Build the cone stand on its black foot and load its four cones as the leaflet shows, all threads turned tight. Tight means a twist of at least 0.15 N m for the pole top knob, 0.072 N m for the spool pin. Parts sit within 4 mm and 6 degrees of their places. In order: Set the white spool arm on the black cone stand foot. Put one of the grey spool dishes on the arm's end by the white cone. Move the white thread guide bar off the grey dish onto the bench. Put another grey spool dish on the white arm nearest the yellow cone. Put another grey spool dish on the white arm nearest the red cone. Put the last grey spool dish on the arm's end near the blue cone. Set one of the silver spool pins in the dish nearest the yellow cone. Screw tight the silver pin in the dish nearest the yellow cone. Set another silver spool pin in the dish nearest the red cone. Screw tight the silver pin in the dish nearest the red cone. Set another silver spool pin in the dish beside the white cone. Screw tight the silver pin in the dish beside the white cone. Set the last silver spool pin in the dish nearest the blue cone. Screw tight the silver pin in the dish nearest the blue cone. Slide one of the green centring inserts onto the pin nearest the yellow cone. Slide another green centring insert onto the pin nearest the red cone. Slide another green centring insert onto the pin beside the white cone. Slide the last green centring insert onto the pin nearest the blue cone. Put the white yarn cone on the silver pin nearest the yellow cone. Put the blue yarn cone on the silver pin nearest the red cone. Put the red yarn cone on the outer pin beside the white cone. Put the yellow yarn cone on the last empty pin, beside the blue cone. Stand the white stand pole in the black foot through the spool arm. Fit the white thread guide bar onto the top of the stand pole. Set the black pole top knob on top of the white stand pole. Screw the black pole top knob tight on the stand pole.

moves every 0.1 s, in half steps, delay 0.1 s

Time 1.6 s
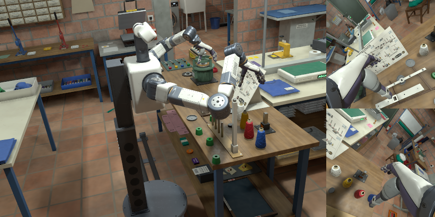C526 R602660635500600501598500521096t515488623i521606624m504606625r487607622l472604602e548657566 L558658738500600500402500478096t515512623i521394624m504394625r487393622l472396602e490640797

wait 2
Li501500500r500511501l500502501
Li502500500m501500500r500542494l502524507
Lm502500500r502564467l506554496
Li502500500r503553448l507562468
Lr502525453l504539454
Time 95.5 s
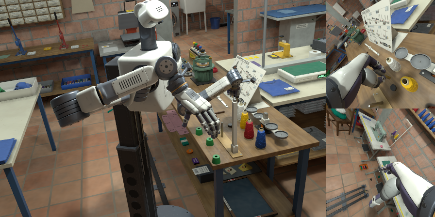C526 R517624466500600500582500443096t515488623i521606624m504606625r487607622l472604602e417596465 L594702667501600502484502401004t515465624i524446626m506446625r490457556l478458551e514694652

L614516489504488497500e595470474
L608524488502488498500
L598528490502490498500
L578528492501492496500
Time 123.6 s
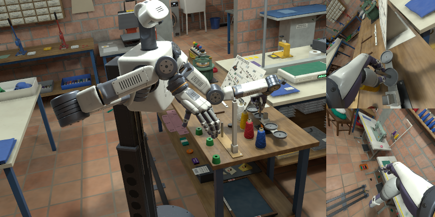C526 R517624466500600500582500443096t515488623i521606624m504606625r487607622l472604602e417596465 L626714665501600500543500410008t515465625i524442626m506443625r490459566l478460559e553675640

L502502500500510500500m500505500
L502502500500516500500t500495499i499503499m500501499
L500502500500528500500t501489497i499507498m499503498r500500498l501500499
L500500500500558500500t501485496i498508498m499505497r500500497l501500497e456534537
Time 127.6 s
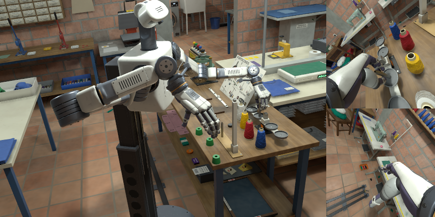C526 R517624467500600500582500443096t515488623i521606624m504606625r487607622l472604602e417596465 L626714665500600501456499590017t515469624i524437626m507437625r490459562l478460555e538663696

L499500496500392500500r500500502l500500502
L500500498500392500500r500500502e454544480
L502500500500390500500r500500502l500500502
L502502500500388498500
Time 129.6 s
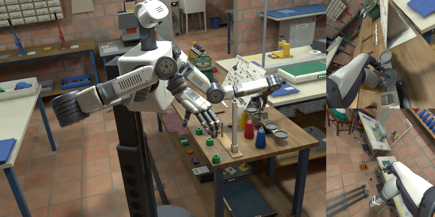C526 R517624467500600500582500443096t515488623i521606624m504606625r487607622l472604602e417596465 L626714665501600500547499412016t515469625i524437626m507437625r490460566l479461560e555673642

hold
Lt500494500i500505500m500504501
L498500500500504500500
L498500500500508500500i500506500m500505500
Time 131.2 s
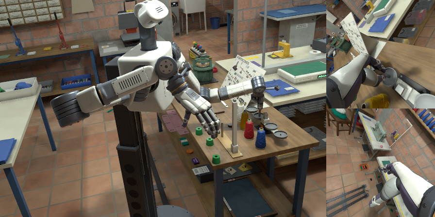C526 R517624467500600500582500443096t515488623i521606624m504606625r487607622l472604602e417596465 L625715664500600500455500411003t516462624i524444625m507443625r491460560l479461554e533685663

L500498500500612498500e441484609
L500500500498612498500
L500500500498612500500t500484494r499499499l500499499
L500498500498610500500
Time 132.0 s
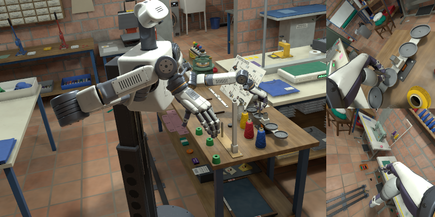C526 R517624467500600500582500443096t515488623i521606624m504606625r487607622l472604602e417596465 L625715665500600500408500539003t515463624i524445625m507443625r490459557l478459552e526667699

L502498500500608500500r500499499
L502498498500610500500
L502498498500612498500
L502500498498612500500
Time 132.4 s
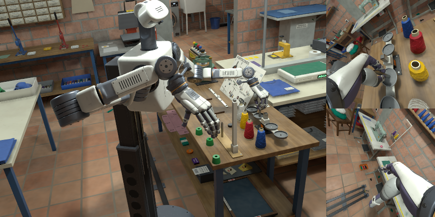C526 R517624467500600500582500443096t515488623i521606624m504606625r487607622l472604602e417596465 L625715665500600501456499590003t515463624i524445625m507443625r490458556l478458551e540661696

L501500496500614500500
L499498496500600500500
L499496496500564500500
hold
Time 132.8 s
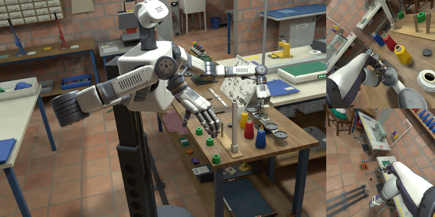C526 R517624467500600500582500443096t515488623i521606624m504606625r487607622l472604602e417596465 L626715665501600499524500597003t515463624i524445625m507443625r490458556l478458551e556655685

hold
hold
hold
hold
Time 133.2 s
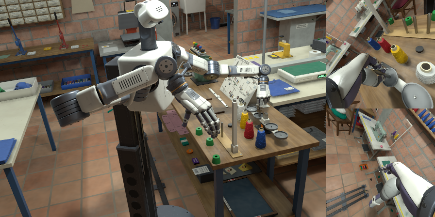C526 R517624467500600500582500443096t515488623i521606624m504606625r487607622l472604602e417596465 L625714665501600499529500596003t515463624i524445625m507443625r490458556l478458551e557655684

L500502498500498502500t500490497i499505498m499505498r500499500
L500502498500492500500t500498500i500501500m500501500r500499500
L500500498500484500500t500502500i500498500m500498500r500501500
L502500498500470500500t500503500i500496500m501496500r500501500
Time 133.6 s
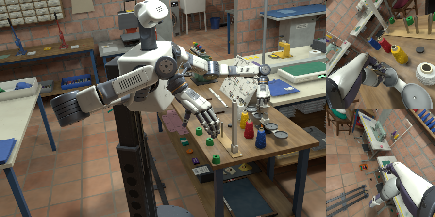C526 R517624467500600500582500443096t515488623i521606624m504606625r487607622l472604602e417596465 L625714665501600500524500597006t515465625i524444626m507442626r490458556l478458551e556656685

L500500498500440500500t500504500i500495500m500495500
L500502500500410500500t500502499
L498500502500392500500t500501499m500498500
L498498500498388500500i500498500r500500502l500501501
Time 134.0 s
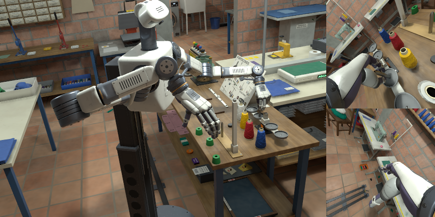C526 R517624467500600500582500443096t515488623i521606624m504606625r487607622l472604602e417596465 L626715664500600500473500596014t515468624i524440626m507438625r490459556l478458551e542661694

L498498500498388498500l500500502
L500500498500390498500r500501505l500501503e421536515
L500500498500392500500i500499500m499500500e436552486
L500502498498392500500l501502505
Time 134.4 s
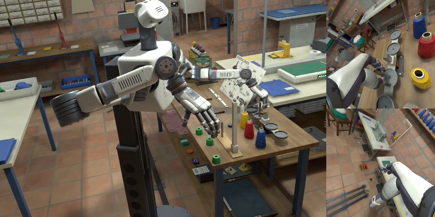C526 R517624467500600500582500443096t515488623i521606624m504606625r487607622l472604602e417596465 L625714664500600500415500553015t515469624i524438625m507438625r490459561l478459554e527668698

L500500500500390500500r500500502
L502502500500388500500r500500502l500500503e485568421
L502500500500386500500r500500502l500500502
L502502500500386500500r500500502
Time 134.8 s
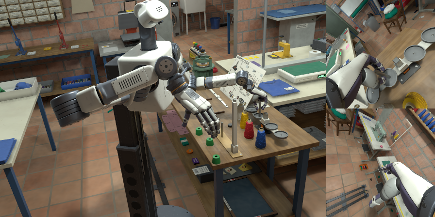C526 R517624467500600500582500443096t515488623i521606624m504606625r487607622l472604602e417596465 L625714665501600499402500482016t515469624i524438625m506438625r490460563l478460558e523680685

L502500500502386502500r500500502
L500502500503386504500r500500502l500500501
L500502498501386504500
L500502498500386502500
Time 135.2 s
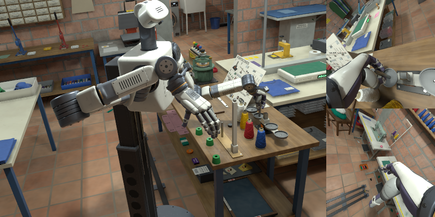C526 R517624467500600500582500443096t515488623i521606624m504606625r487607622l472604602e417596465 L626714665501600499434500425016t515469624i524438625m506438625r490460565l478461559e528686669

L500500498500386502500e580478406
L499500496501386504500
L500500498501386504500
L499500496501390504500
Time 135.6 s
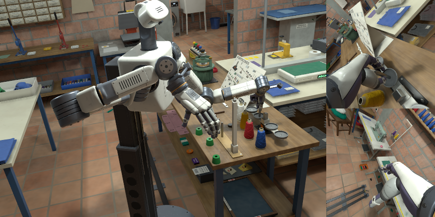C526 R517624467500600500582500443096t515488623i521606624m504606625r487607622l472604602e417596465 L626715665502600499513499401016t515469624i524438625m506438625r490460566l478460559e546680647

L499498496500420502500
L499498496500462502500
hold
hold
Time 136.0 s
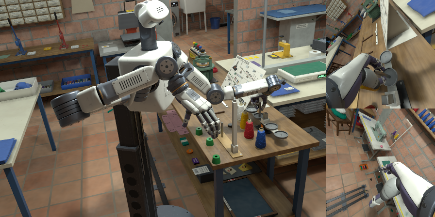C526 R517624466500600500582500443096t515488623i521606624m504606625r487607622l472604602e417596465 L625715664501600500547500412016t515469624i524438625m506438625r490460566l478460559e554674641

hold
L502500500500502500500t500497501i500505500m500505500
L502500500500506500500
L500502500500508500500t500496500i500506500m500505500
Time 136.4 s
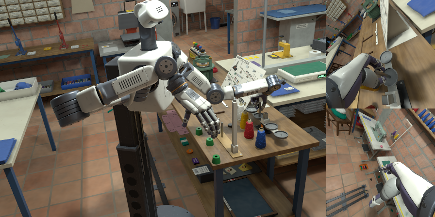C526 R517624467500600500582500443096t515488623i521606624m504606625r487607622l472604602e417596465 L626714664501600500546500411011t515467625i524441626m506441625r490460566l478460559e554674641

L498502500500510500500t500494500i500506500m500505500
L498500500500510500500t500494500i500506500m500505500
L500500500500510500500t499500500i500501500m500505500
L500502500500516500500t500494498i499504499m500502499
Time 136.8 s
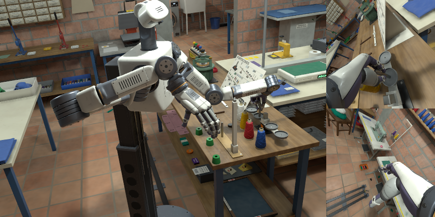C526 R517624467500600500582500443096t515488623i521606624m504606625r487607622l472604602e417596465 L625714665501600500540500408005t515465626i525445626m506445626r490460566l478460559e553676642

L500502500500528500500t501487495i498506497m500504497r500500498l501500498
L500502500500560500500t501485495i498507497m500504497r500500497
L500500500500588500500m500505497l501500497e434544559
L500500500500608500500t500488496r500500497
